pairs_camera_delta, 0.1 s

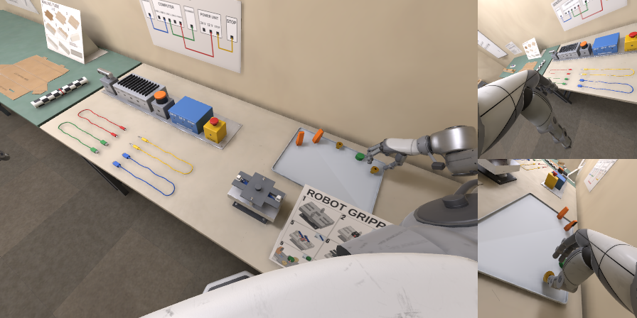R 548 19 797, -1 59 81, -77 -52 36, 40, tips 14 23 133, 25 79 135, 6 79 135, -11 43 71. L -507 42 410, 0 59 81, 30 77 -56, 104, tips 9 10 133, 25 -112 135, 6 -113 135, -11 -113 131. Base. Camera 730, 0 -59 -81

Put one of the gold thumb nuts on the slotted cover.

R: position x=+12 y=+4 z=+14 rotation rx=+0.0 ry=+1.3 rz=+1.0 grip=+1 thumb thumb_x=+0 thumb_y=+0 thumb_z=+0 index index_x=+0 index_y=+0 index_z=+0 middle middle_x=+0 middle_y=+0 middle_z=+0 ring ring_x=+0 ring_y=+0 ring_z=+0 | L: position x=+0 y=+0 z=+0 rotation rx=+0.0 ry=+0.1 rz=-0.1 | base forward=+0 left=+0 turn_left=+0.0
